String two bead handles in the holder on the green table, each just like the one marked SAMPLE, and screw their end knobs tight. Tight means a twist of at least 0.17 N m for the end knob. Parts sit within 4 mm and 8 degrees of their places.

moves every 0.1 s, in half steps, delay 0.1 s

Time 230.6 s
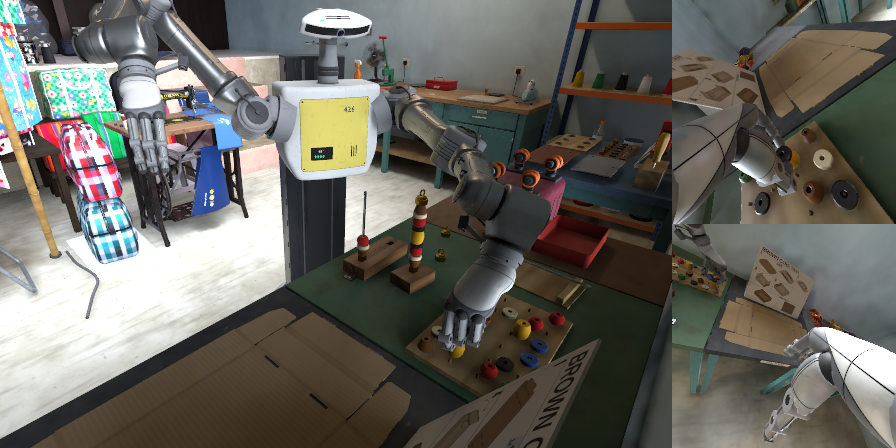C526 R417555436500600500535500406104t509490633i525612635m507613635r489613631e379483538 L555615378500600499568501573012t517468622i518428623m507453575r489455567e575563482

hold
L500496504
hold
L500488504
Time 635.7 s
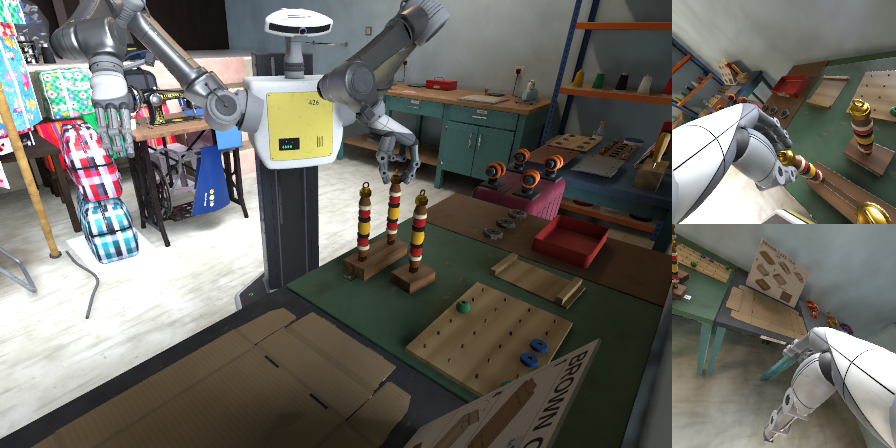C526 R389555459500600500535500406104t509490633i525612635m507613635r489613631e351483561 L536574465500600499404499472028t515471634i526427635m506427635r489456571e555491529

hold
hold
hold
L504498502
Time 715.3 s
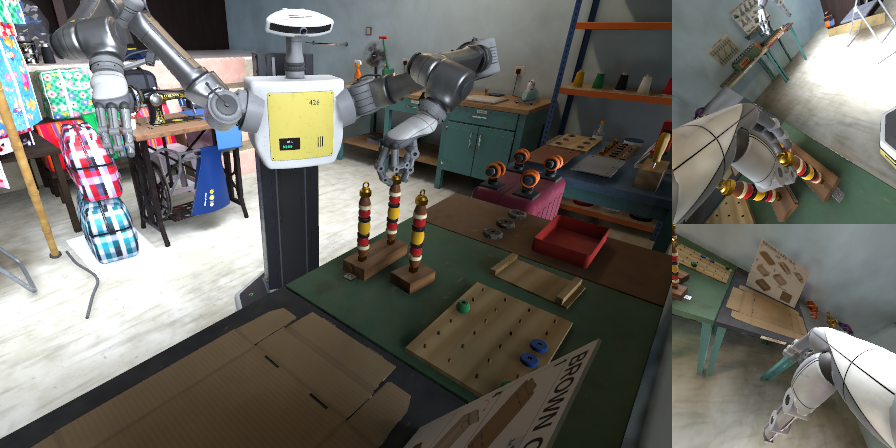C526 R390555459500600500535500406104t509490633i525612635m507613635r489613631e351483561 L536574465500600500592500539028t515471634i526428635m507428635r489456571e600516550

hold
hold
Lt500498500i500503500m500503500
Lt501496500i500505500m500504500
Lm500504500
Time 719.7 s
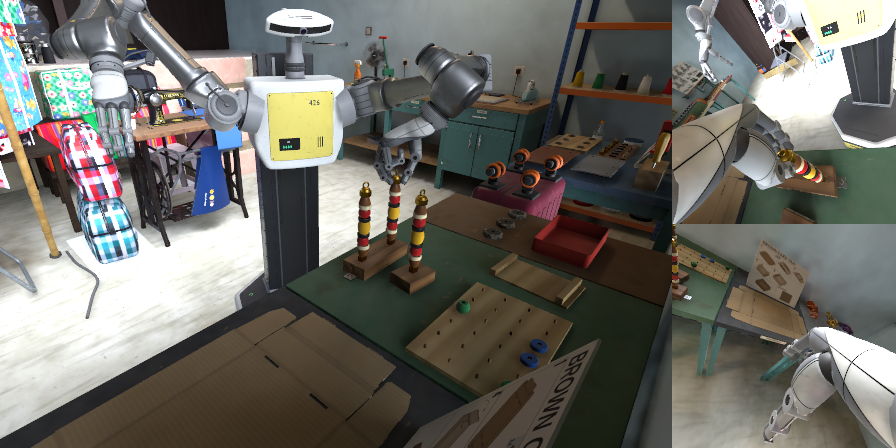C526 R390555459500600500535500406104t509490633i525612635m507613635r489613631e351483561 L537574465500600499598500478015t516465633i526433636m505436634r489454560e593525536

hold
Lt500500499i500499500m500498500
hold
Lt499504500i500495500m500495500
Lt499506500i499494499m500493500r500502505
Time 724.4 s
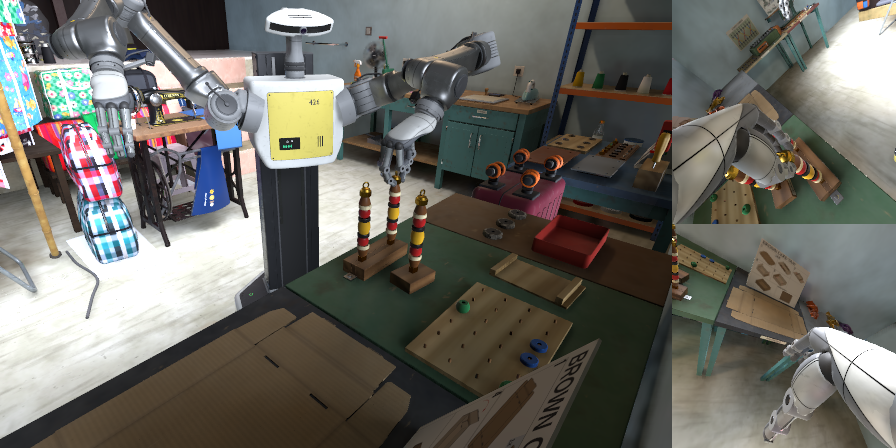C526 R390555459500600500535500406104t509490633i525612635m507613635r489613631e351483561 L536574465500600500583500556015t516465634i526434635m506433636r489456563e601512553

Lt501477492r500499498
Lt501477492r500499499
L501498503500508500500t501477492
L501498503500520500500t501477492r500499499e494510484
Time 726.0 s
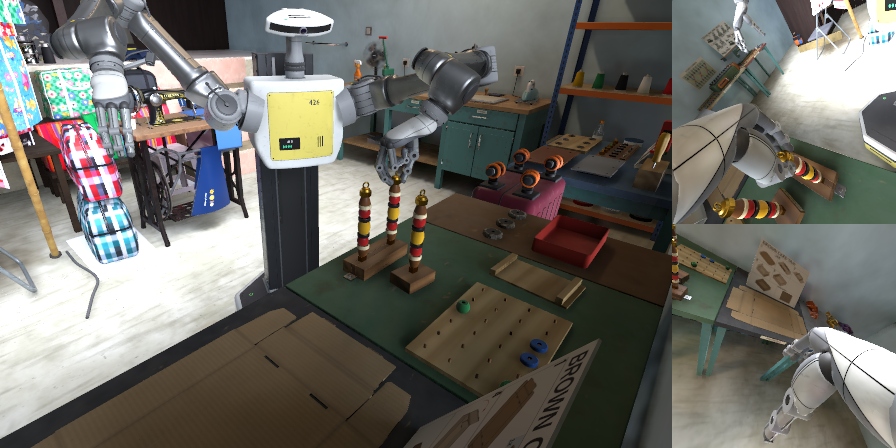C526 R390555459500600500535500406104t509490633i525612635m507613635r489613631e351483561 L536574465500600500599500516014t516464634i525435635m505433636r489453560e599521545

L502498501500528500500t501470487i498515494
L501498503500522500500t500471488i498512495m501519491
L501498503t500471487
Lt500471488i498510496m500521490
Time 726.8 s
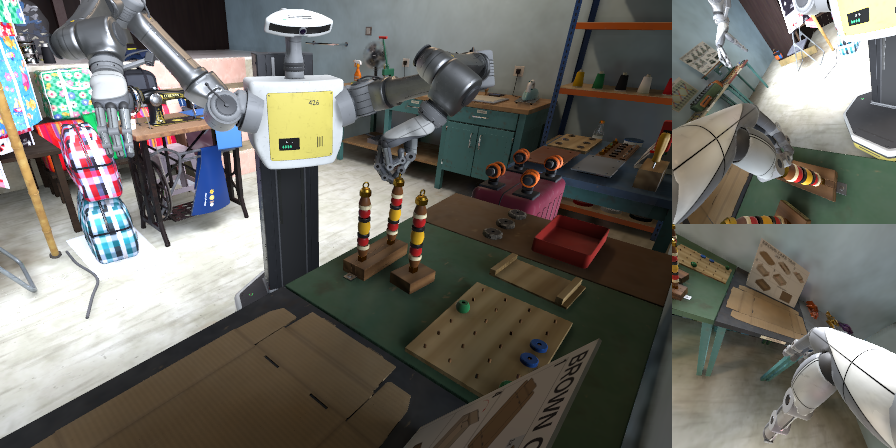C526 R389555459500600500535500406104t509490633i525612635m507613635r489613631e351483561 L536574465500600500600500497000t519449630i525441634m506441633r489453560e596523540

L504478500t501482491i497513495m499512495
L504470500t501482491
L504478500t501482491
Lt501483492i498513495
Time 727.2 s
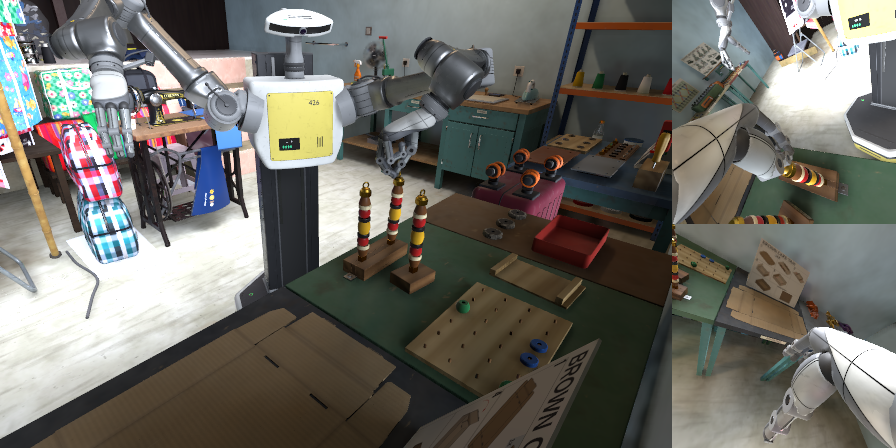C526 R389555459500600500535500406104t509490633i525612635m507613635r489613631e351483561 L536570465500600500600500497000t519449630i525441634m505444633r489453560e595522540

Lt501483492i498514495
L501498503500500500500t501484493i498513495m500504498r500500501
Lt499496498i499505498m501497501r500501504
Lt497514503i500493500m501486503r500503508
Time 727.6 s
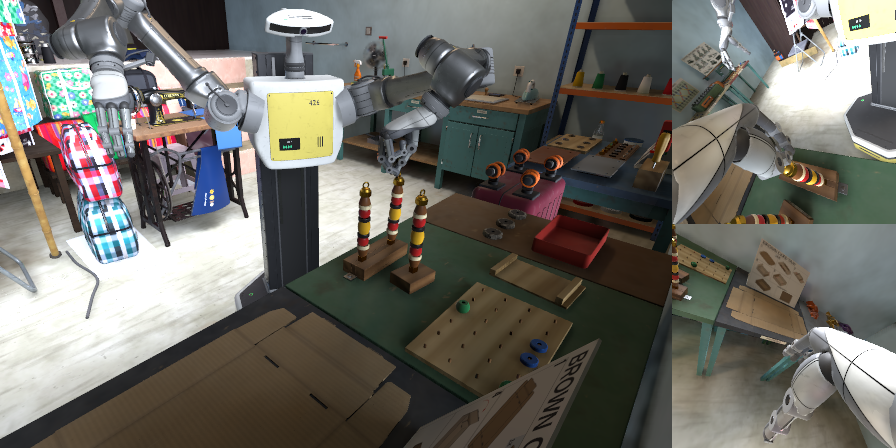C526 R390555459500600500535500406104t509490633i525612635m507613635r489613631e351483561 L536569465500600500600500497000t519448630i526441635m505448631r489453560e595521540

Lt496524503i501489500m501484503r500501508
Lt496523504i501488501m501486503r500501506
Lt496523503i500491501m501490502r500501504
Lt498510501
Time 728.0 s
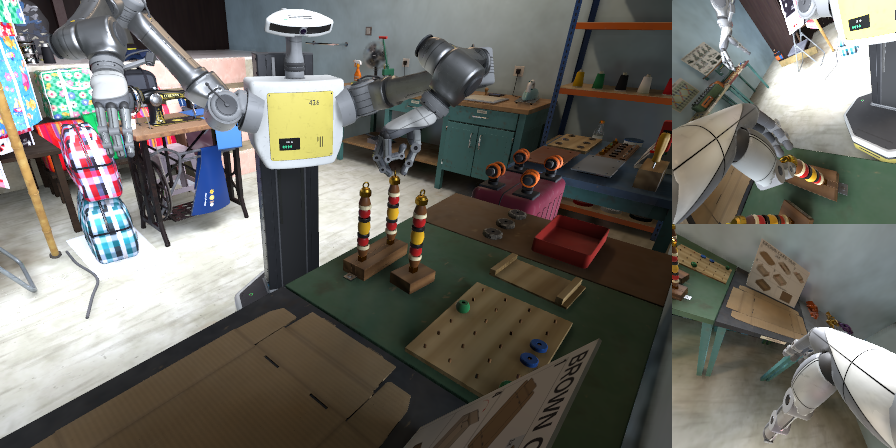C526 R390555459500600500535500406104t509490633i525612635m507613635r489613631e351483561 L536569465500600500600500497022t515469634i527429635m507431635r489456569e595521540

Lt500502500
Lt500498500m500498500
hold
Lt500498500
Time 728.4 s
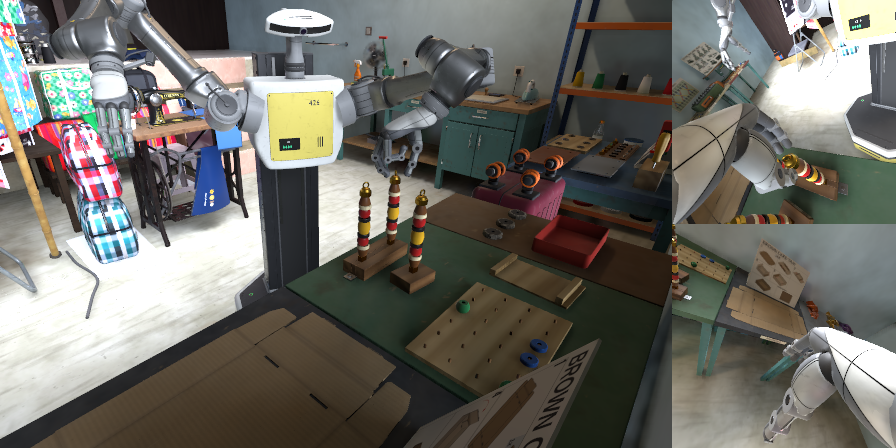C526 R390555459500600500535500406104t509490633i525612635m507613635r489613631e351483561 L536569465500600500600500497031t515474634i526427635m507426635r489457571e595521540

hold
hold
hold
L501508503
L501516503
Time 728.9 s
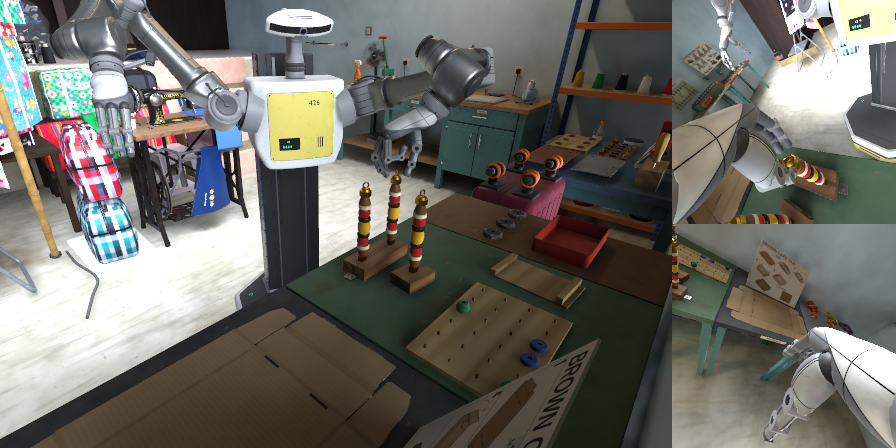C526 R390555459500600500535500406104t509490633i525612635m507613635r489613631e351483561 L536569465500600500600500497030t515472634i526427635m507426635r489457571e595521540

L499520502
L499518502
L501512503
hold
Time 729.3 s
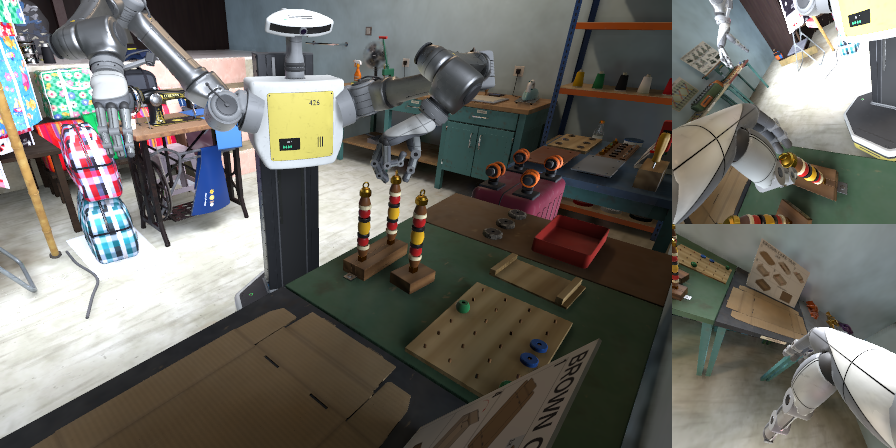C526 R390555459500600500535500406104t509490633i525612635m507613635r489613631e351483561 L536573465500600500600500497030t515472634i526427635m507426635r489457571e596523540

hold
hold
L501498503500488500500t500499500i500501500m500501500
L501498503500472500500
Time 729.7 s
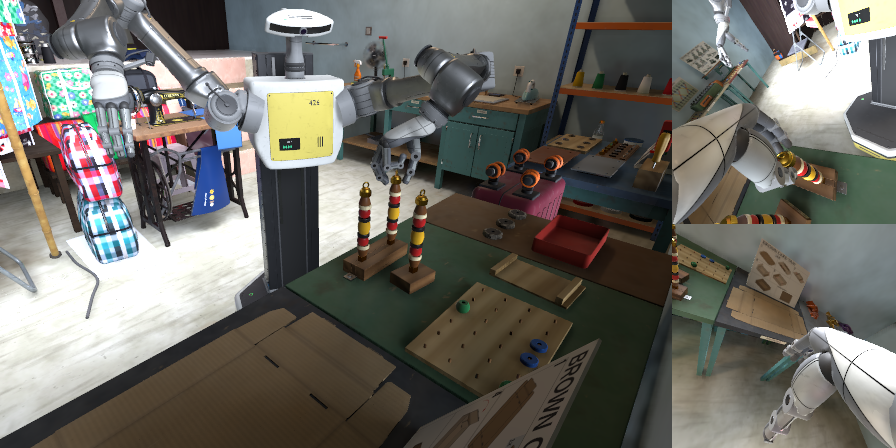C526 R390555459500600500535500406104t509490633i525612635m507613635r489613631e351483561 L536574465500600500600500498030t515472634i526427635m507426635r489457571e596524540

L503498504498444499500e521470544
L502498505498418499500
L502498505498402499500e516432568
L499498506497406501500
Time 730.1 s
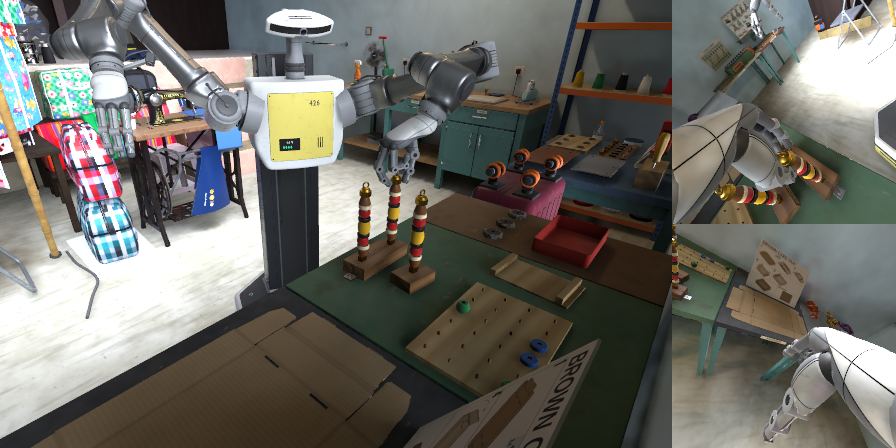C526 R390555459500600500535500406104t509490633i525612635m507613635r489613631e351483561 L536574465501600501594499533028t515471634i526427635m507427635r489457571e600518548

L497496505496440503500
hold
hold
hold
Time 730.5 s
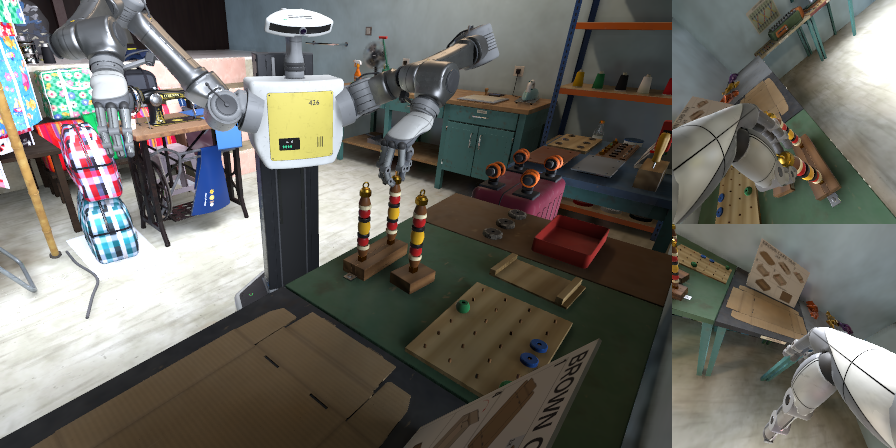C526 R389555459500600500535500406104t509490633i525612635m507613635r489613631e351483561 L536574465500600500571500571028t515471634i526428635m507427635r489457571e600508556

hold
hold
L503498504
hold
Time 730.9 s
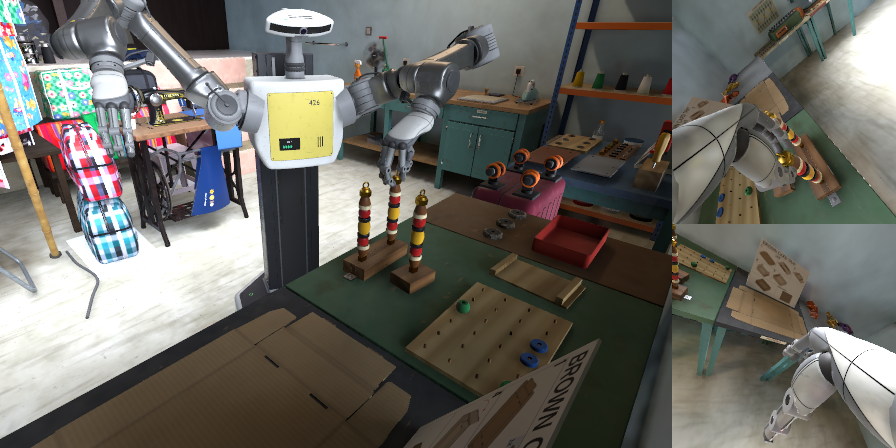C526 R390555459500600500535500406104t509490633i525612635m507613635r489613631e351483561 L536574465500600500571500571028t515471634i526428635m507427635r489457571e600508556

L504498502
hold
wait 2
Lt500497500i500504500m500504500
Lt501495500i500505500m500505500
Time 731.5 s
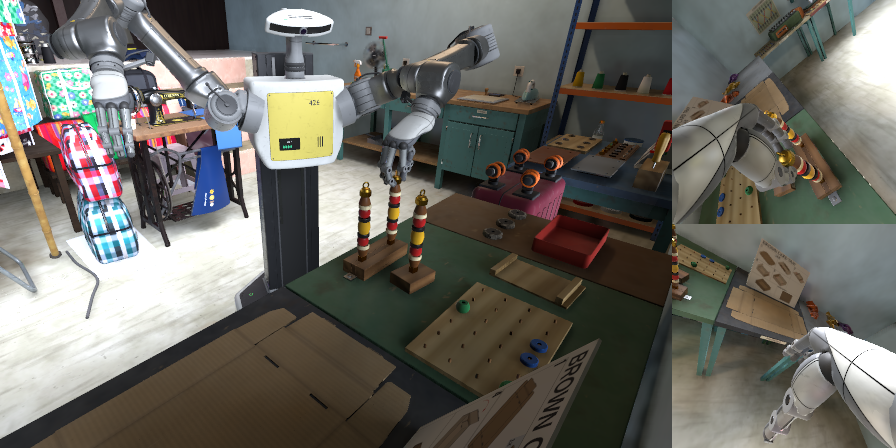C526 R390555459500600500535500406104t509490633i525612635m507613635r489613631e351483561 L537574465500600500571500571028t515471634i526428635m507427635r489457571e600508556

Li500505500m500505500
Lt501496500i500505500m500505500
Lt500501500i500505500m500501500
Lt500499500i500501500m500501500
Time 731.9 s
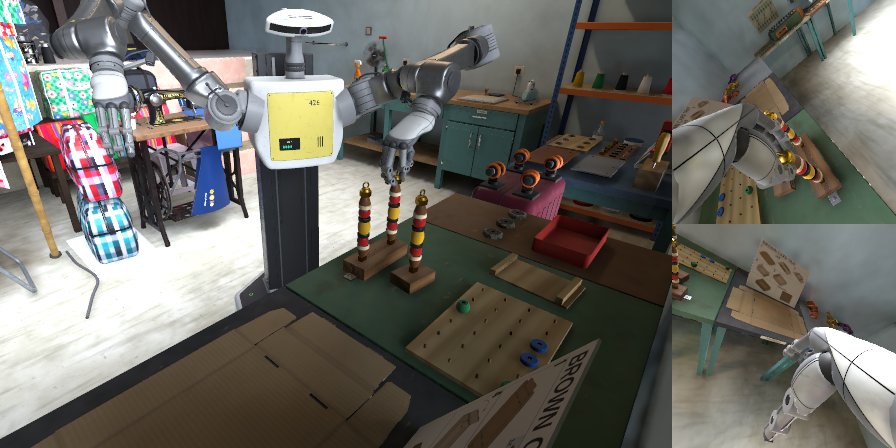C526 R390555459500600500535500406104t509490633i525612635m507613635r489613631e351483561 L537574465500600500571500571020t516468634i526433636m507432636r489457571e600508556

L501500503t501487496i499505498m499506497r500500499
Lt503474491i498509496m499511495r500500497
Lt502476492i498510496
Lt502477492i498511496m500511495r500500497
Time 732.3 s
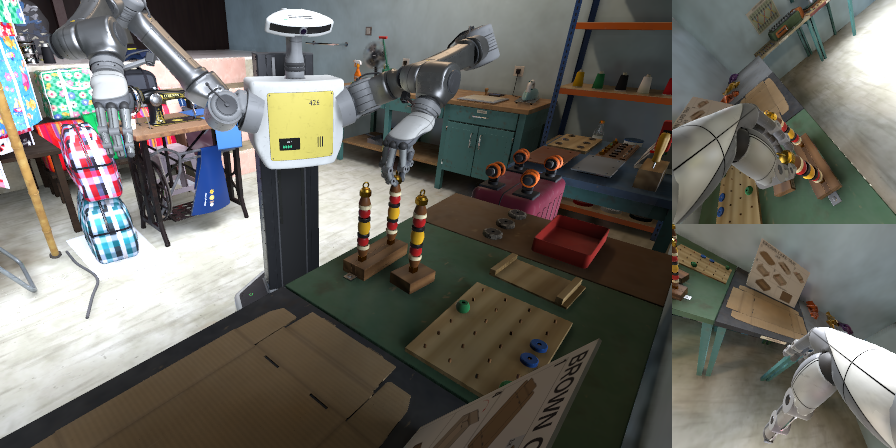C526 R390555459500600500535500406104t509490633i525612635m507613635r489613631e351483561 L537574465500600500571500571017t516467634i526434635m507433635r489457570e600508556

L501498503500498500500t502478492m500512495r500500497
Lt502477492i498512496r500500497
L501498503500500500500t502476492r500499497
Lt502476491r500499497
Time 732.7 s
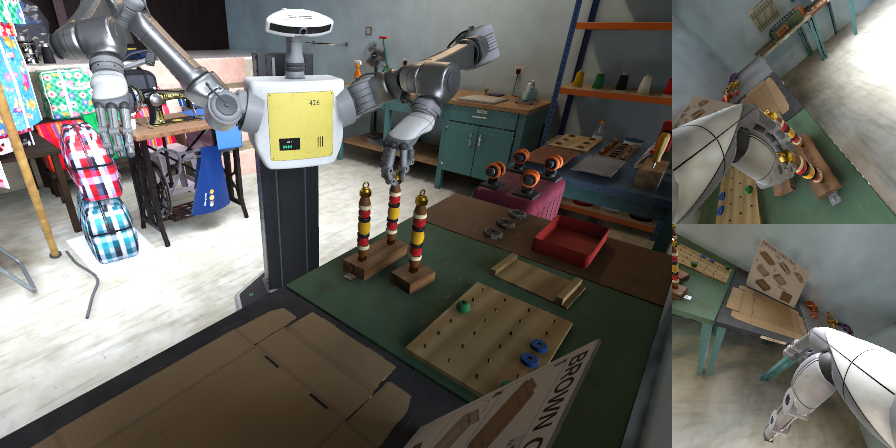C526 R390555459500600500535500406104t509490633i525612635m507613635r489613631e351483561 L537574465500600500570500571016t516466634i526434635m507433635r489457566e600508556

Lt502475491i497512496m499513495r500499497
Lt502475490r500499497
Lt502474490i497513495m499513494
Lt502474490i497514495r500499498
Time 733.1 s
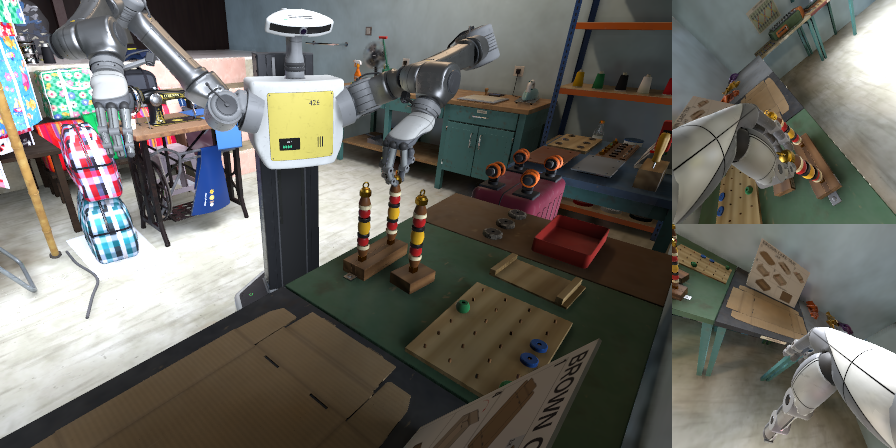C526 R390555459500600500535500406104t509490633i525612635m507613635r489613631e351483561 L537574465500600500571500571015t516465634i526434635m507433635r489455562e600508556

Lt502473490m499514494r500498499
L501498503500506500500t502472489
L501498503500520500500t502471489i498515495m500514494
L501498503500532500500t502471488i498515494e501522480
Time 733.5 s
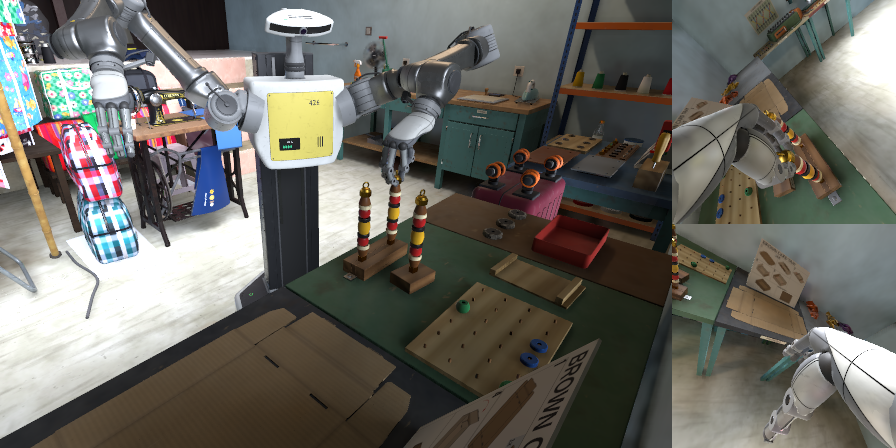C526 R390555459500600500535500406104t509490633i525612635m507613635r489613631e351483561 L537574465500600500573500569015t516465634i525434635m506433635r489453560e600509556

L503498504500538500500t502471488i497516494m500515493
L501498503500540500500t502470487
L501498503500542500500t502470488
L502498501500534500500t502470488
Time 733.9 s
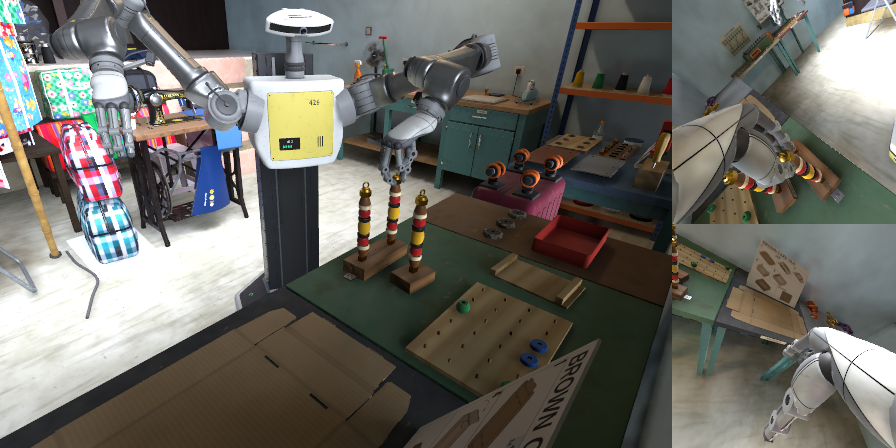C526 R390555459500600500535500406104t509490633i525612635m507613635r489613631e351483561 L537574465500600499588500547015t516465634i525434635m506433635r489453560e601514552

L501498503502518501500t502471488
Lt502470488
L501498503t502470488
Lt502470488
L501498503500508500500t501470488
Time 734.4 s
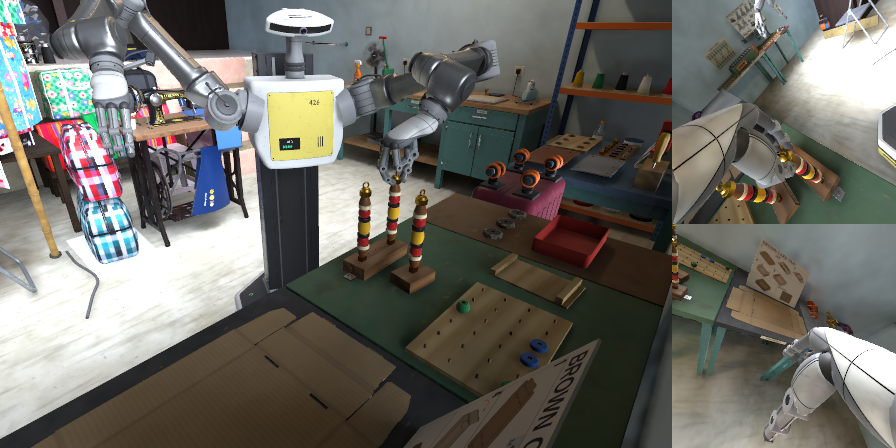C526 R390555459500600500535500406104t509490633i525612635m507613635r489613631e351483561 L537574465500600500593500536015t516465634i525434635m506434635r489453560e600518549

L501498503500520500500t501470488
L501498503500528500500t501470488m500513494e489514477
L501498503500530500500t501470488
L500498504500522500500t501470487i497518493
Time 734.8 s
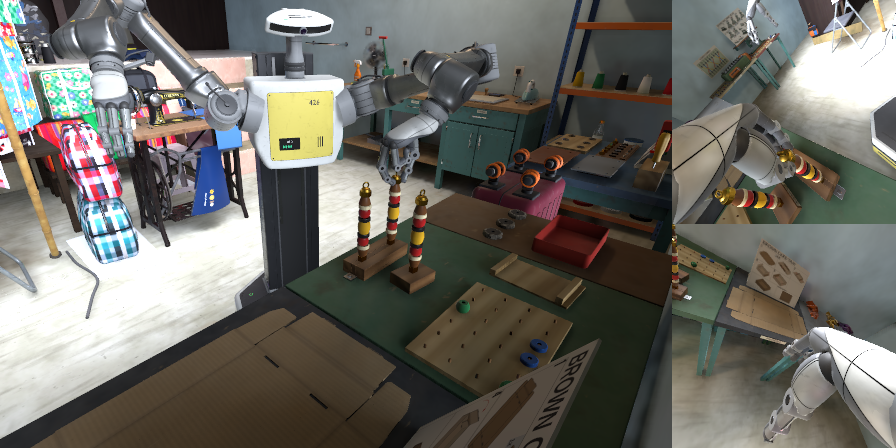C526 R390555459500600500535500406104t509490633i525612635m507613635r489613631e351483561 L537574465500600500597500526015t516465634i525433636m506435635r489453560e600519547

Lt501471488i497519493
Lt501471488m500510495
L501498503t500471487
Lt500471487
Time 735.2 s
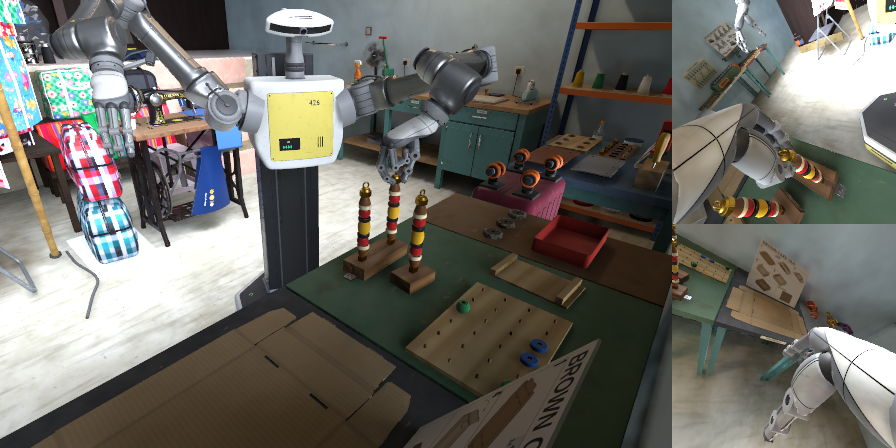C526 R390555459500600500535500406104t509490633i525612635m507613635r489613631e351483561 L537574465500600500599500517014t516465634i525432636m506436634r489453560e599521545

Lt500485495i499510497m501505498
L501498503498502499500t500500501i500501500m501500500
Lt500501500i500499500m500499500
hold
Lt500500499i499499500m499499500
Li499499500m500498500
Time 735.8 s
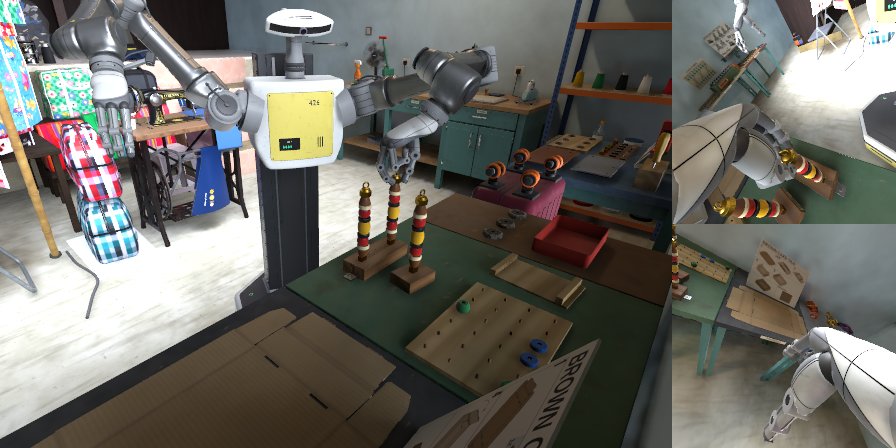C526 R390555459500600500535500406104t509490633i525612635m507613635r489613631e351483561 L537574465500600499599500516018t516467634i526431636m506435635r489453560e599521545

Lt499504500i499495500m500494500
Lt499505500i500495499m501493500r500502505
Lt499504500i501497499r500501505
Li501501500m501498501r500501506
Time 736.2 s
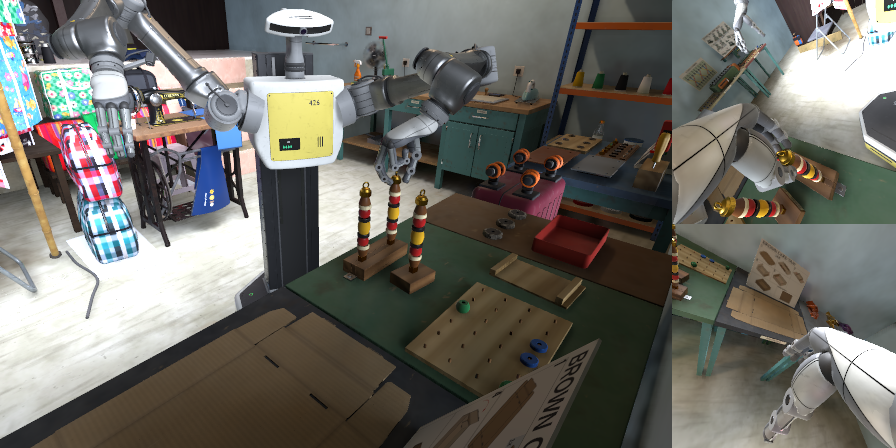C526 R390555459500600500535500406104t509490633i525612635m507613635r489613631e351483561 L537574465500600500599500516026t515470634i525426636m506430635r489454561e599521545

L501498503500494500500t500499500r500501506
L501498503500482500500
L501498503500458500500r500502504
L500498504500430500500m500499500e509450546
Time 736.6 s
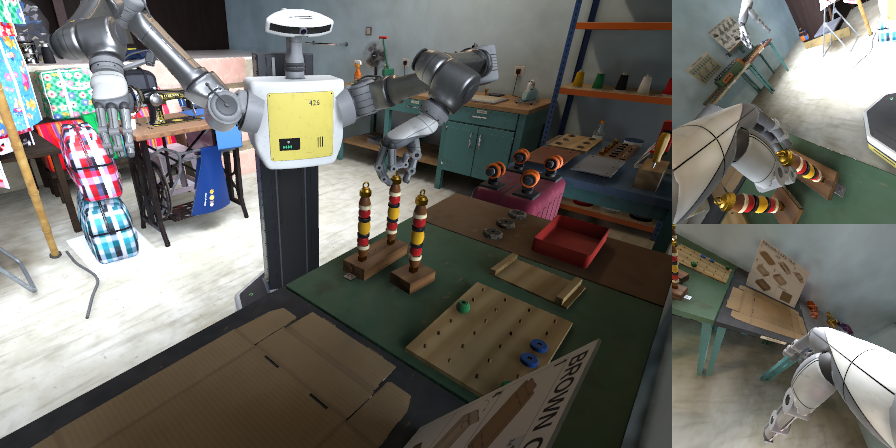C526 R390555459500600500535500406104t509490633i525612635m507613635r489613631e351483561 L537574465500600500597500525027t515471634i526427636m507428636r489456570e599520546

L500498504500410500500
L498496504497406501500
L497496505497422501500e476422535
L497498505497456501500
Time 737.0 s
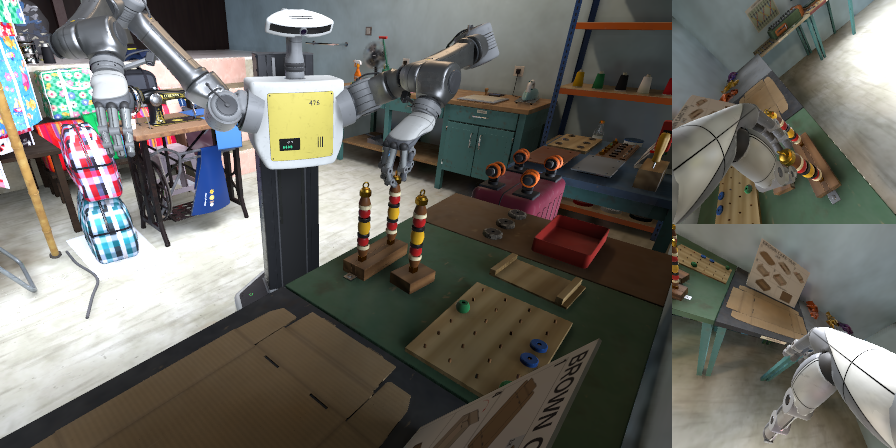C526 R390555459500600500535500406104t509490633i525612635m507613635r489613631e351483561 L537574465500600501565499576028t515471634i526427636m507427636r489457571e599507556

hold
hold
hold
hold
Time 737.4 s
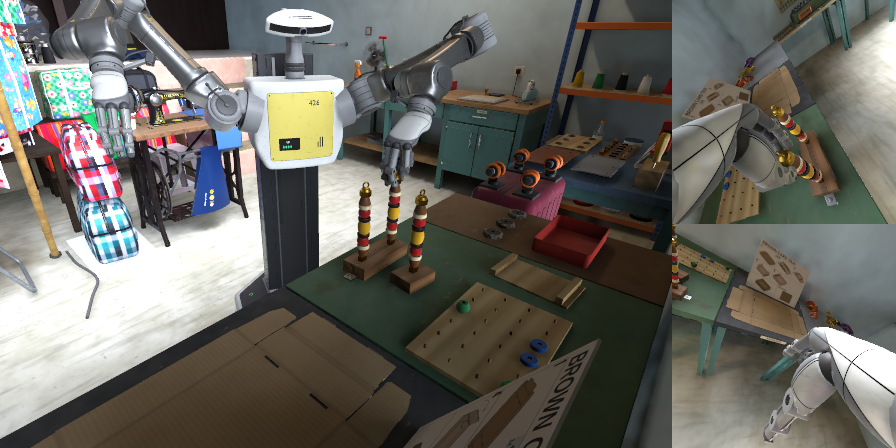C526 R390555459500600500535500406104t509490633i525612635m507613635r489613631e351483561 L536574465500600500556500583028t515471634i526427636m507427636r489457571e597501558

L501496503
L502498501
hold
L502500501
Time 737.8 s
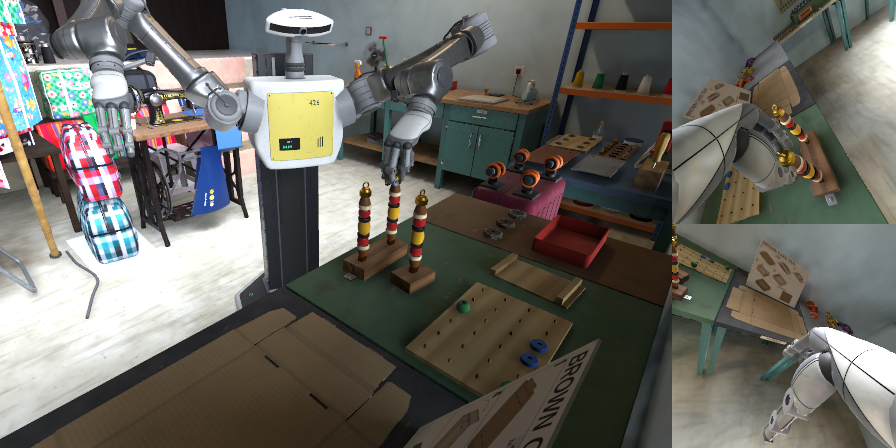C526 R390555459500600500535500406104t509490633i525612635m507613635r489613631e351483561 L537574465500600500556500583028t515471634i526427636m507427636r489457571e597501558

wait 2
Li500503500m500502500
Lt501496501i500506500m500505500
Li500507500m500505500
Li500507500m500506500
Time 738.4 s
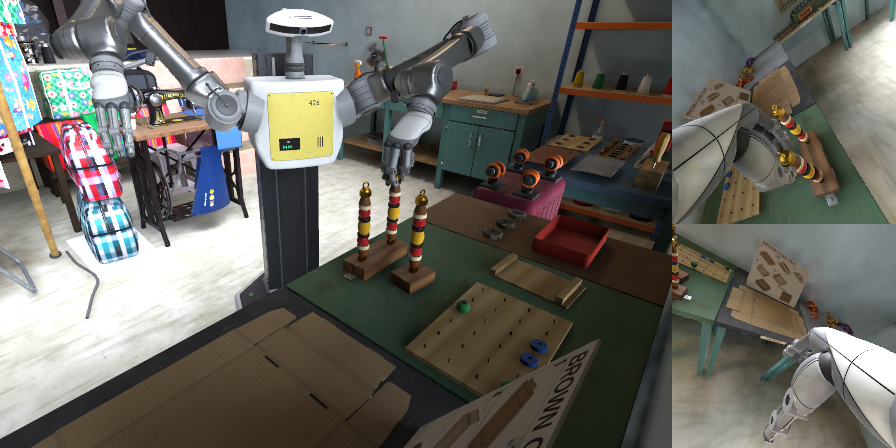C526 R390555459500600500535500406104t509490633i525612635m507613635r489613631e351483561 L537574465500600500556500583025t515470634i526430636m507429636r489457571e597501558

Lt500497500i500502500m500506500
Lt500499499i500501499
Lt501491497i499506498m500503498
Lt502479494i498512497m500507496r500499498
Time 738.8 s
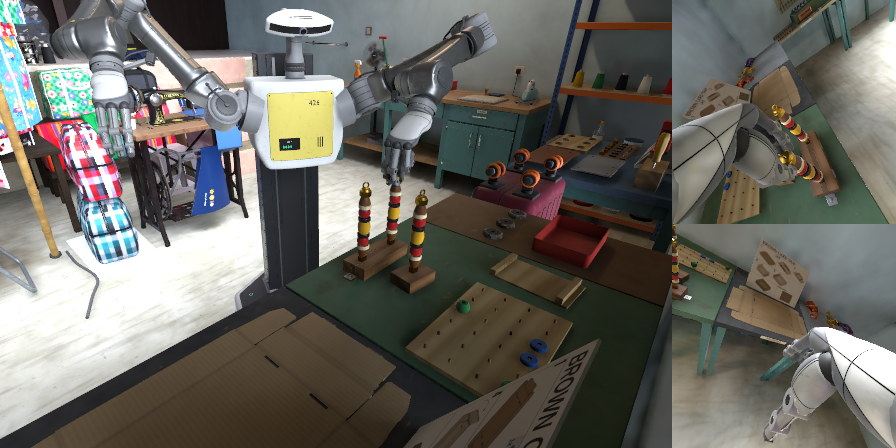C526 R390555459500600500535500406104t509490633i525612635m507613635r489613631e351483561 L537574465500600500556500583019t515469635i526434636m507434636r489457571e597501558

Lt503473491i498514496m499510495r500500497
Lt503474491
Lt502475491i497514495m499511495r500500497
Lt502475491r500500497
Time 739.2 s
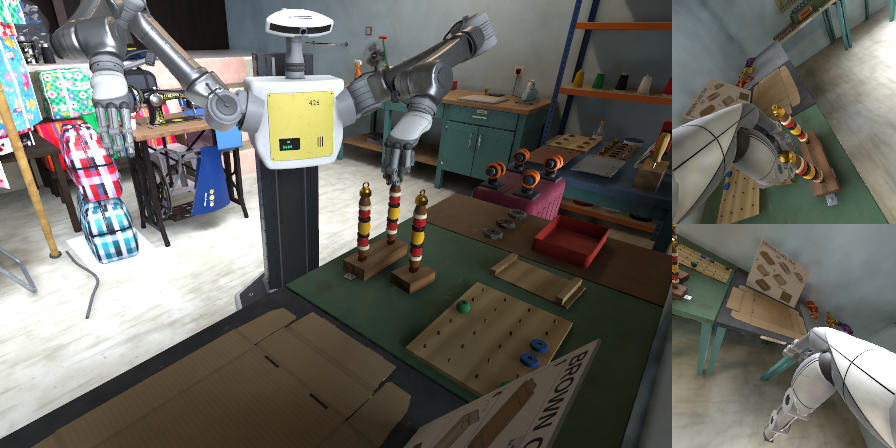C526 R390555459500600500535500406104t509490633i525612635m507613635r489613631e351483561 L537574465500600500556500583015t516467634i527435636m506435635r489457569e597501558

Lt502475491i497515494r500500497
Lt502474491i497515494r500499497
Lt503473490m500511495r500499497
Lt503472490i496515494r500499497
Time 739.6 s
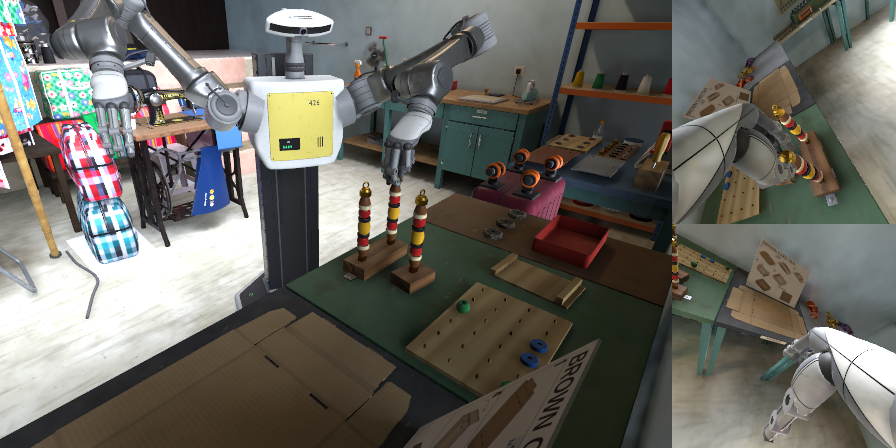C526 R390555459500600500535500406104t509490633i525612635m507613635r489613631e351483561 L537574465500600500556500583015t516467634i527435636m506435635r489456565e597501558

Lt503472490r500499497
L501498503500502500500t503471489i497516494m500512495
L501498503500514500500t503471488m500512494r500499498
L501498503498526499500t503470488i497517493r500498499
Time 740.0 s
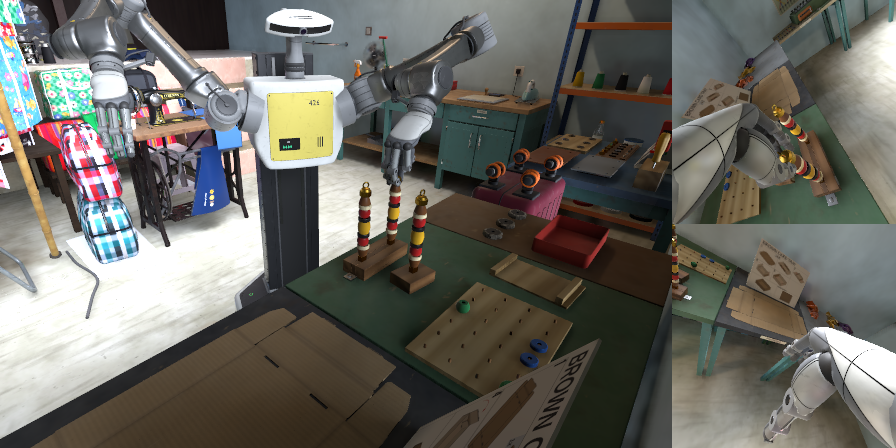C526 R390555459500600500535500406104t509490633i525612635m507613635r489613631e351483561 L537574465500600500557500582015t516466634i526435636m506435635r489455561e597501558

L501498503500536500500t503470488m500512494
L501498503500540500500t503469488i496519493m500513494e510534483
L501498503499542502500t503469487i495520492
L501496503500540500500t503468487
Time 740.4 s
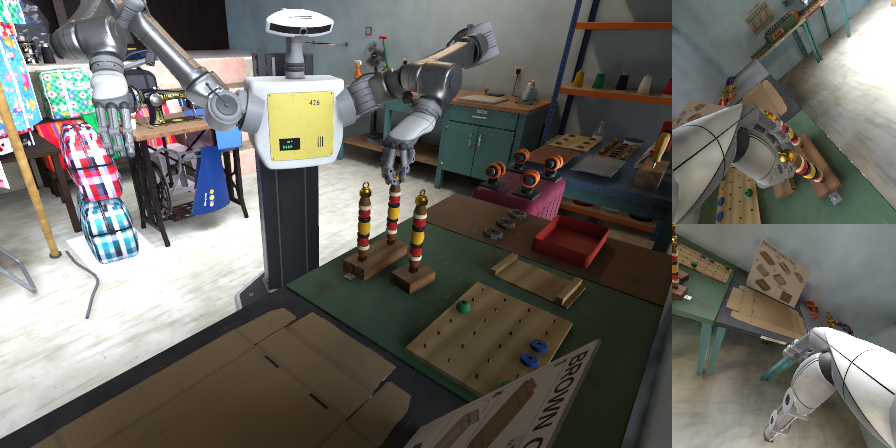C526 R390555459500600500535500406104t509490633i525612635m507613635r489613631e351483561 L537574465500600499576500565014t516466634i527435636m507436635r489453560e599507556

L501498503500526500500t503468487
Lt502471489i496520493m499509496
Lt503470488i497521492
Lt503468486i497522491m500510495
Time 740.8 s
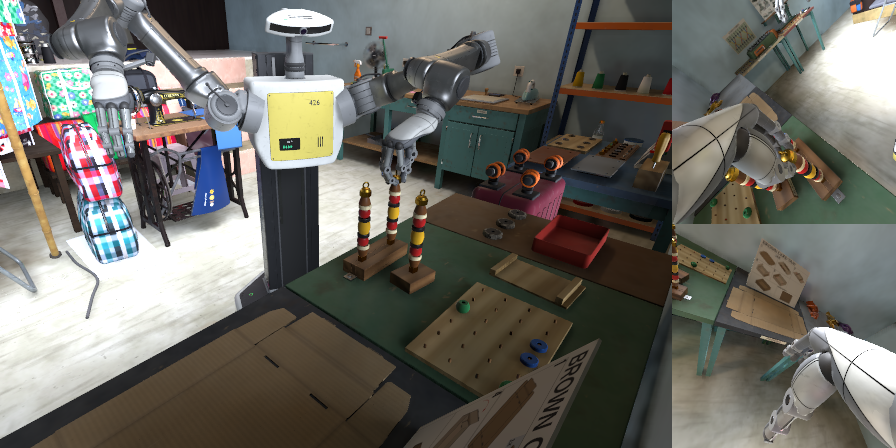C526 R390555459500600500535500406104t509490633i525612635m507613635r489613631e351483561 L537574465500600499585500553014t516466634i526433636m506437634r489453560e600512553

Lt502476491i497517494m500507496
Lt500492498i498506499m500502499
Lt500501500i499499500m499500500
Lt500501500i499499500m500499500
Lt500501500m500499500
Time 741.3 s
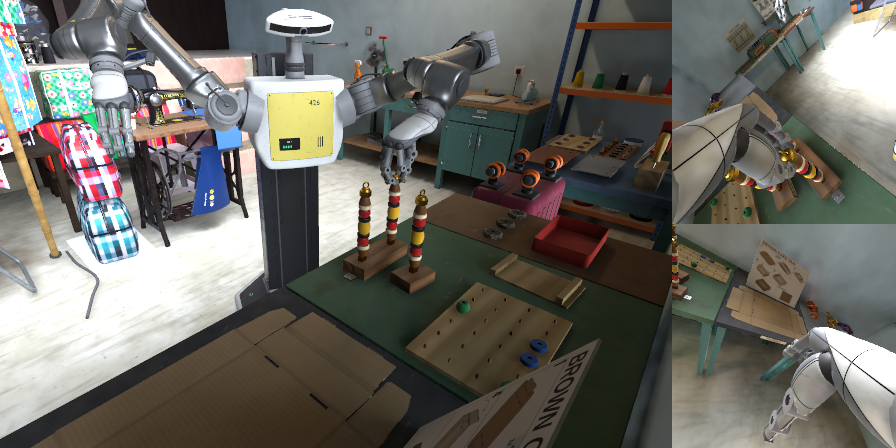C526 R390555459500600500535500406104t509490633i525612635m507613635r489613631e351483561 L537574465500600499585500553015t516466634i527433637m506437634r489453560e600512553

L501498503i499499500m500499500
Lt500502500i499497500m500497500
Lt499506500i499493499m500492500r500501503
Lt499507499m501490500r500503507
